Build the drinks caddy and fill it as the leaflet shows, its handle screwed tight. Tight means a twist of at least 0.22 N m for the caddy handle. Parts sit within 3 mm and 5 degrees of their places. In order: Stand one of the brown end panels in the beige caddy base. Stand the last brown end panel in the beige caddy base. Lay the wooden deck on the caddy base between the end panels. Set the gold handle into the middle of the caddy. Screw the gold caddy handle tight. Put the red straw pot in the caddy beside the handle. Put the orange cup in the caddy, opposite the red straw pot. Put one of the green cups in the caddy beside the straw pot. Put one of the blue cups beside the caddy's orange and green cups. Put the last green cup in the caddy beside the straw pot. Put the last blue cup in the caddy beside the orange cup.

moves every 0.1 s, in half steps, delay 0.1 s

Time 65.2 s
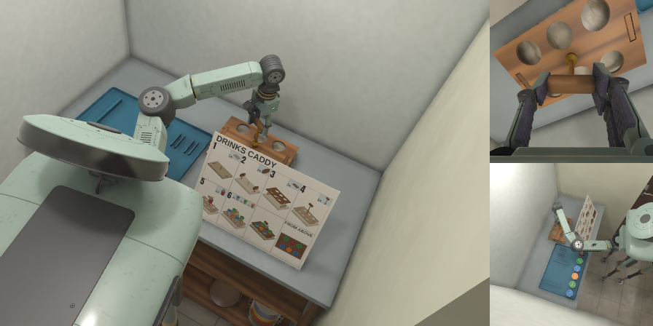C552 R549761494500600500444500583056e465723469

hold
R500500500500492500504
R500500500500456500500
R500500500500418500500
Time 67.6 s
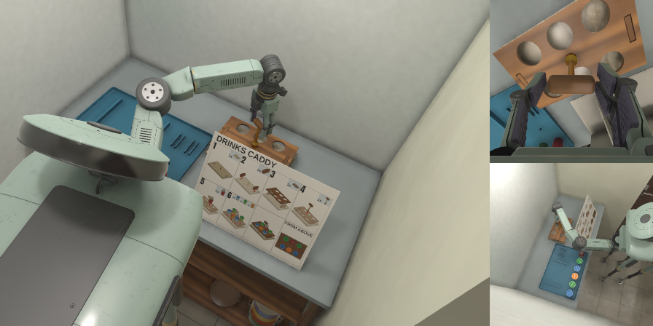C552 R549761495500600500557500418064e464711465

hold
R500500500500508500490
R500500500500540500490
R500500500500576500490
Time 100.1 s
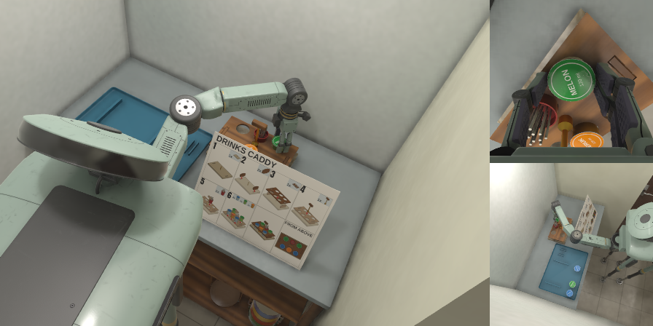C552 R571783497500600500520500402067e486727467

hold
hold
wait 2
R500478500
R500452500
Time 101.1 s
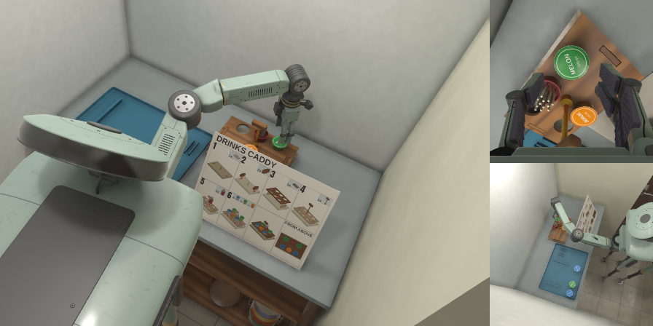C552 R568764496500600500520500402077e484718465

R417430493500510500500
R401452490500514500500
R390474489499516503500
R388488488499518503500
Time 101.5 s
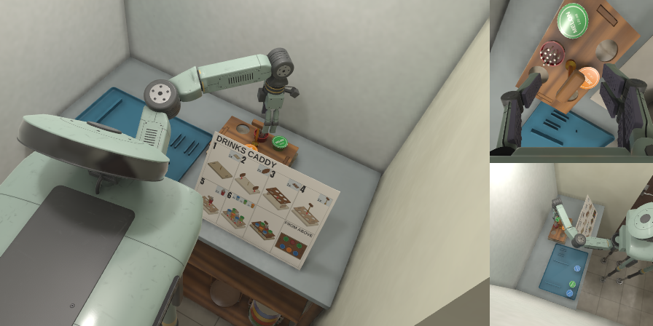C552 R548752494501600501511501401079e465711465

R384498489498518501500
R384504487498518501500
R384512487498518501500
R388516488498516501500
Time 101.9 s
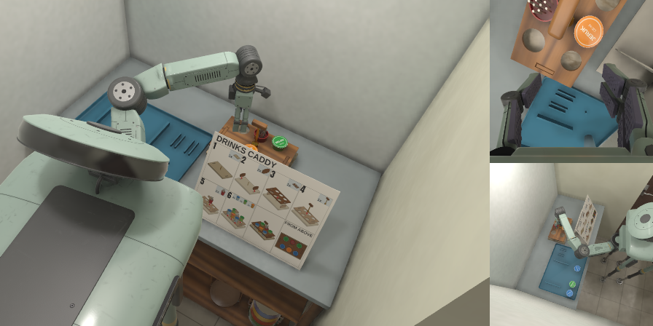C552 R527752492501600501499501400079e446711464

R387518486499516503500
R387520486499518503500
R389522485498518501500
R387524484498518501500
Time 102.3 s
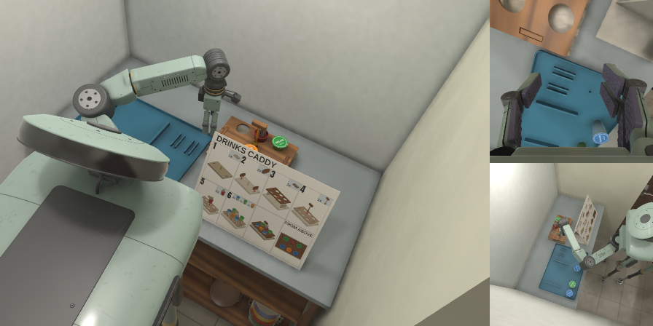C552 R504756489500600501486501401079e424715458

R389524483498516501500e408516443
R388524481498516501500e413506432
R388526481498518501500e416514429
R390526481498518501500e423524429
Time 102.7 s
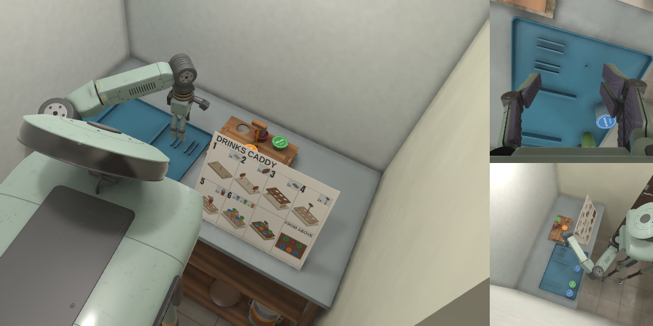C552 R480761485501600501474501403079e404719445

R389528479499516503500e429506417
R390528474499516503500e433508411
R393526473500516500500e443518414
R393528473500516500500e448506404
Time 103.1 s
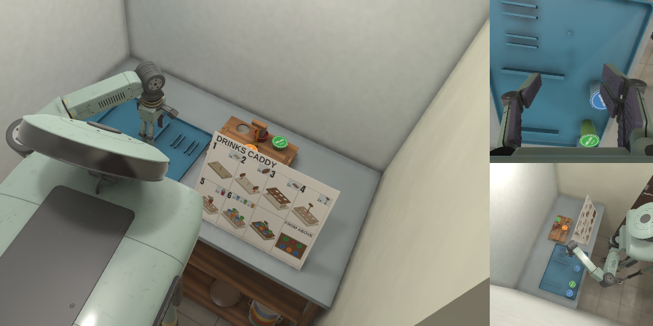C552 R457767480500600500462500407079e388722428

R399528471499516503500e457502407
R407528469499514503500e463518416
R430528473e472528438
R456522481e484518459
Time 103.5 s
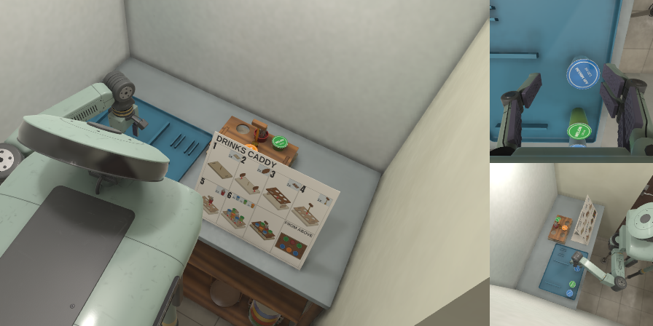C552 R435773473500600500453500412079e376727406

R478514493
R493504498500500500500
hold
hold
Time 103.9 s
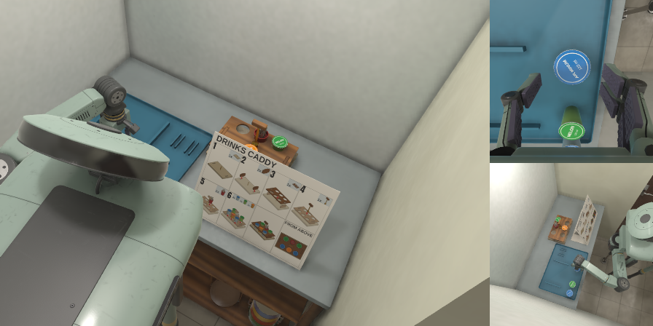C552 R432775472500600500453500412079e375728403

R502514499
R502530499
R501540497
R500540500
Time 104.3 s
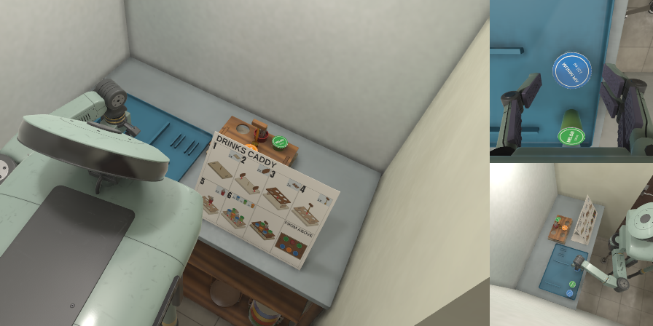C552 R432779472500600500453500412079e375729403

R500536500
R500528500
R500514500
R500504500
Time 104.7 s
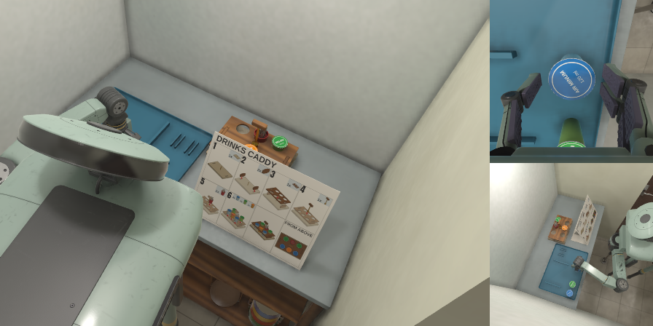C552 R432786472500600500453500412079e374733403

hold
R500500500500500500477
hold
hold
hold
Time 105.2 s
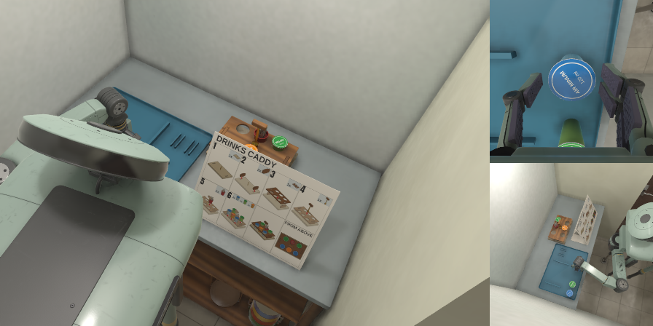C552 R432786472500600500453500412074e374733403

hold
hold
hold
hold
R503478501
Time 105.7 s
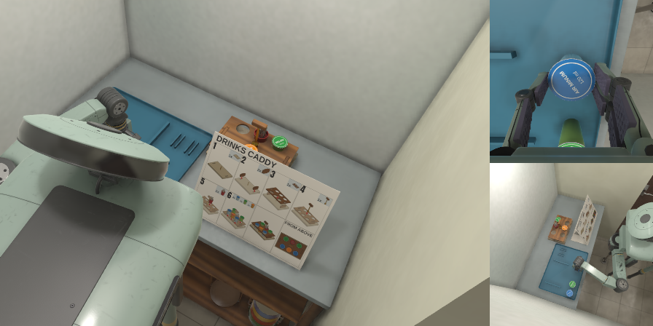C552 R432786472500600500453500412058e374733403

R508456506
R529440517
R555436530
R575444540
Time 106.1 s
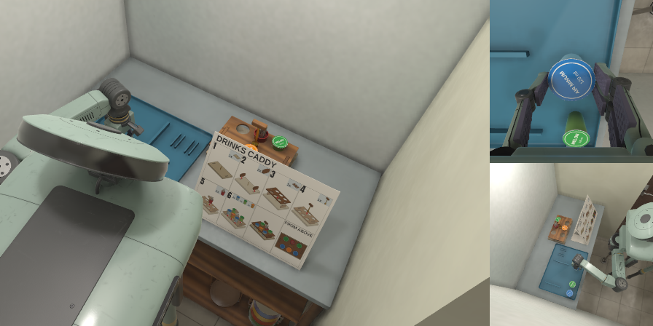C552 R438775475500600500453500412058e378727409

R586450542
R593456538
R596462533
R600464527
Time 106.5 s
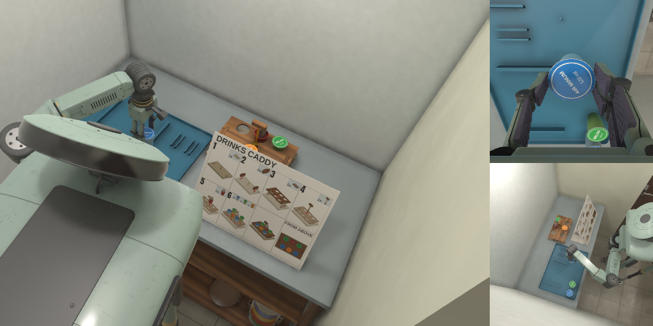C552 R458766483500600500453500412058e388719427

R601468522
R601472518
R606472514
R606474506
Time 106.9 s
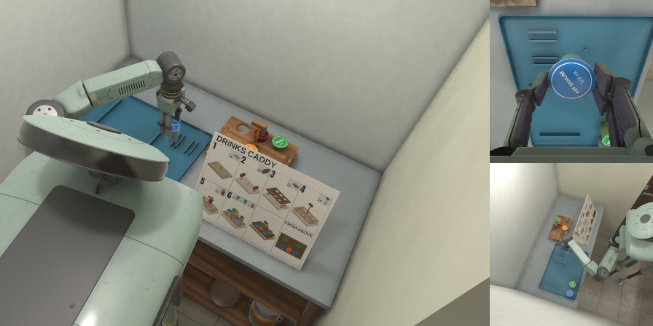C552 R477760487500600500453500412058e399714438

R606478500
R608480495
R609484490e580504555
R605488485e581510550
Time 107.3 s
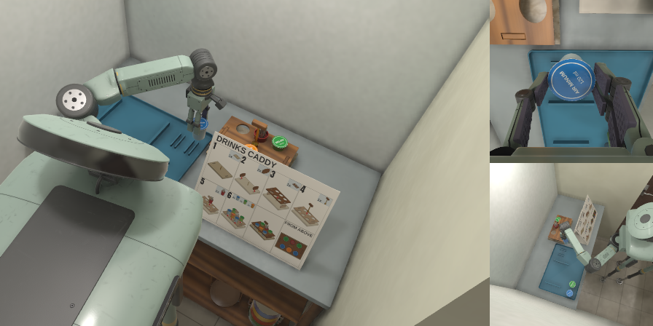C552 R499755487500600500453500412058e416708450

R607490480
R606492476
R606496470
R603504469
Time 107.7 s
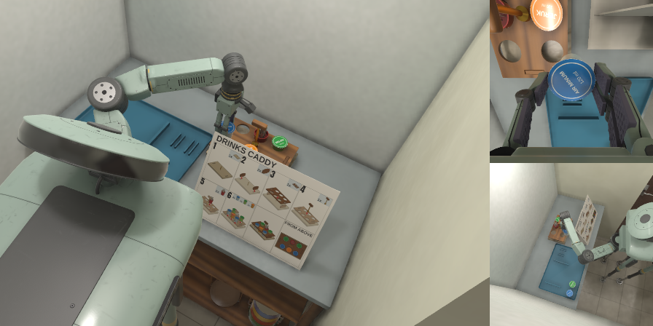C552 R522754482499600500453500412058e434708459

R601510467
R601518467e589526526
R600526470e591538526
R592540479
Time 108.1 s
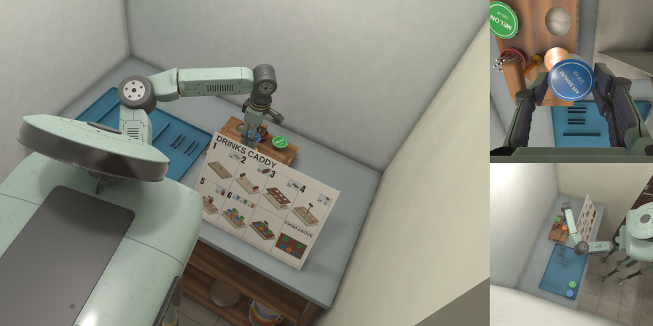C552 R546757475500600500453500412058e458711465

R582548491
R554544503
R532536508
R511520509
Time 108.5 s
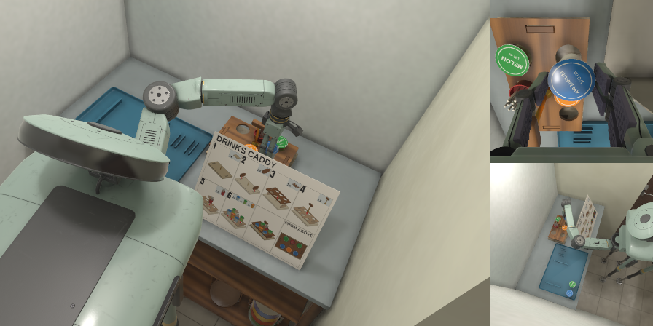C552 R559767474500600500453500412058e470716467

hold
hold
R500500500
R500504500
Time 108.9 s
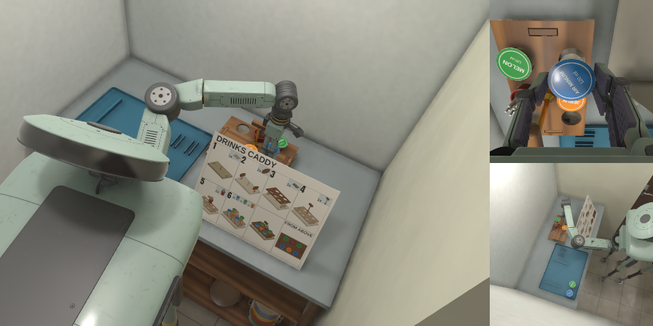C552 R559768475500600500453500412058e470717467

R500522500
R499540498
R499554498
R500556500
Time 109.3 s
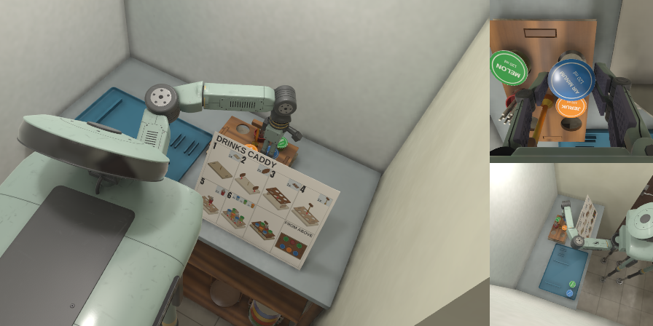C552 R559775474500600500453500412058e469720468

R500546500
R500532500
R500516500
R500504500
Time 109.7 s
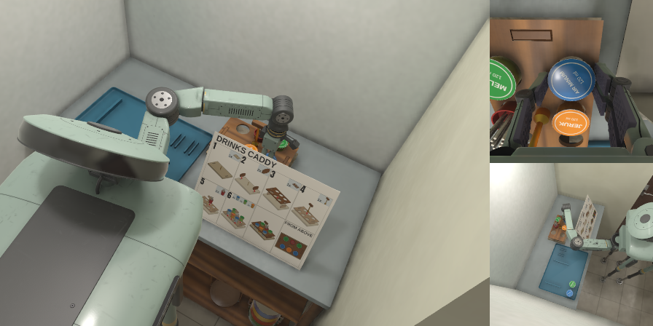C552 R560783475500600500453500412058e469723469

hold
hold
R500502500500500500514
hold
hold
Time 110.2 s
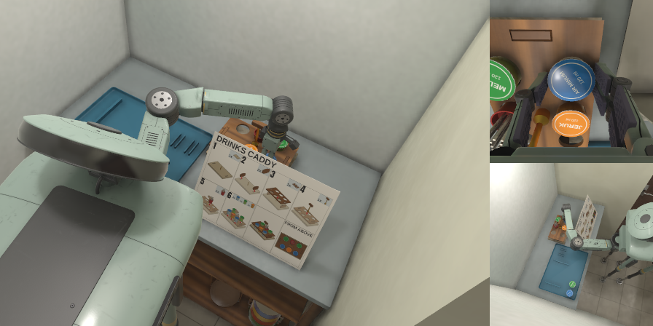C552 R560783474500600500453500412061e469723469

hold
hold
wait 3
R500478500
R501452502
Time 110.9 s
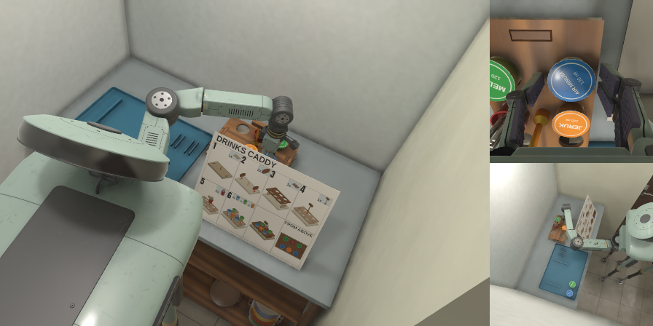C552 R560783474500600500453500412072e469723469

R503428509
R505412521500500500507
R504410543
R497416560
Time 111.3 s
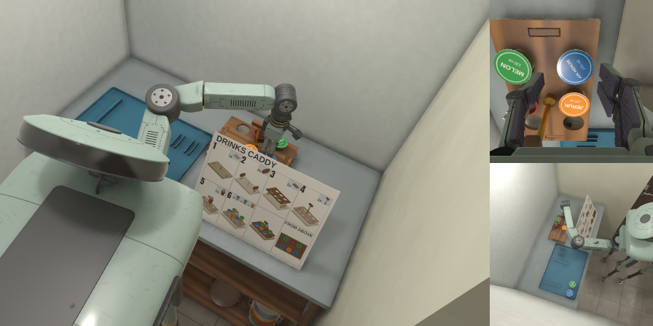C552 R560766478500600500453500412074e472716466

R475434570
R449452574
R421474565
R403494550
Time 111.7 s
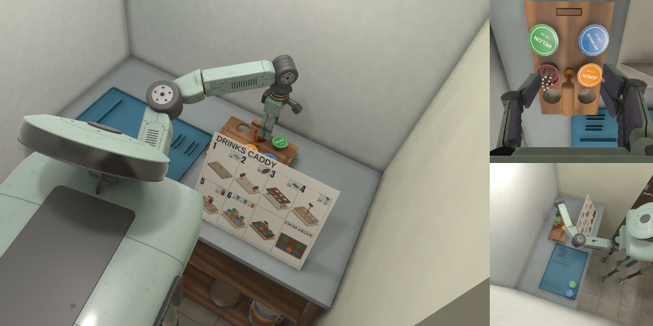C552 R555754491500600500453500412079e470713465

R393506535
R391512522
R388516513
R389516509
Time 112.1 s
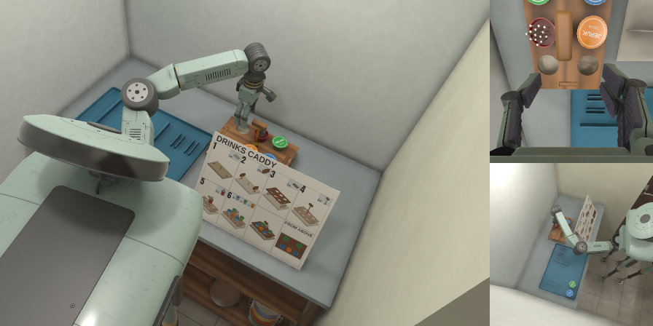C552 R534754499501600501453501412079e451713465

R389518504
R390518500
R387518499
R391516497
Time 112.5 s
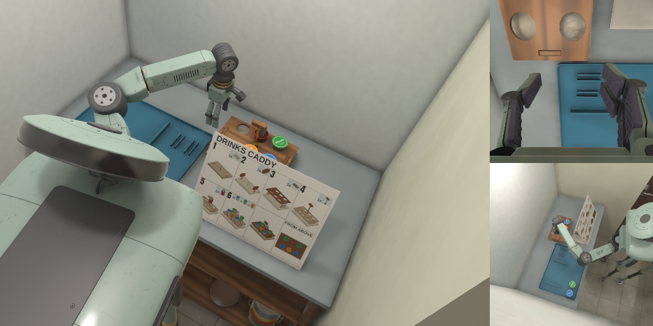C552 R507759500501600501453501412079e425716459

R392518495
R390518493
R387518490
R389516490
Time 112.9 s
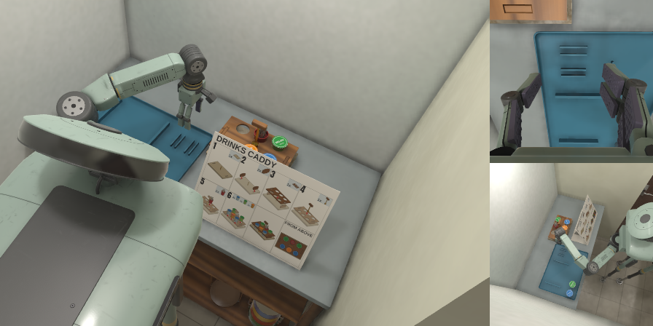C552 R483762499501600501453501412079e407720449

R387514490
R391514491e437500435
R389514490e443484427
R390512489e448494429
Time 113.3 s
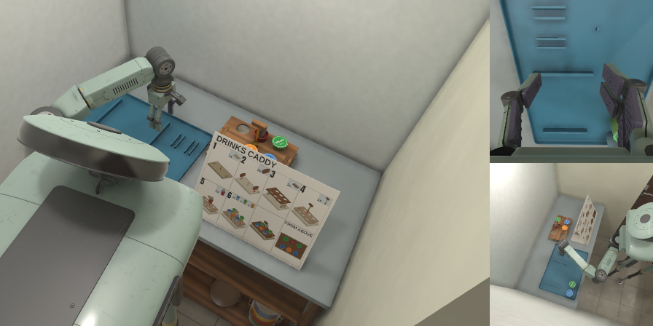C552 R460766496501600501453501412079e392721434

R388514488
R390514487
R390512487
R390510487
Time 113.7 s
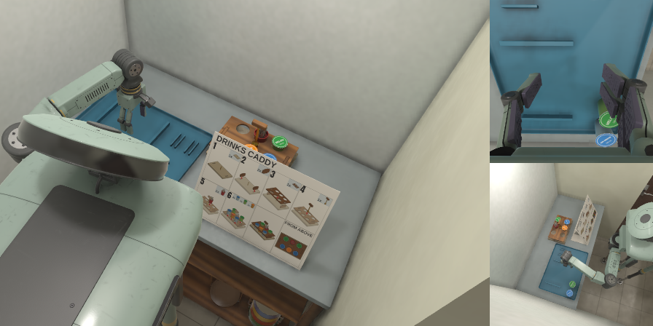C552 R439768494501600500453501412079e384724423

R390510489e474498437
R390512489e483478438
R395514490
R401516490
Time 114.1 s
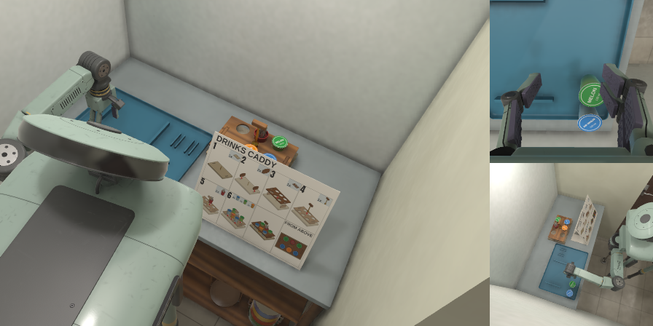C552 R413771491501600500453500412079e378724407

R426520494
R454522497
R478516499
hold
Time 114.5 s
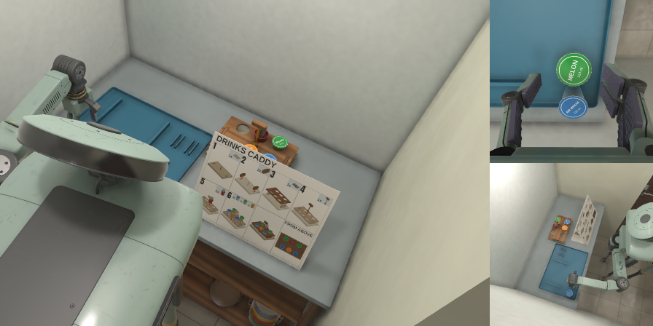C552 R399774490501600500453501412079e376727403

hold
hold
R502514499
R502530499
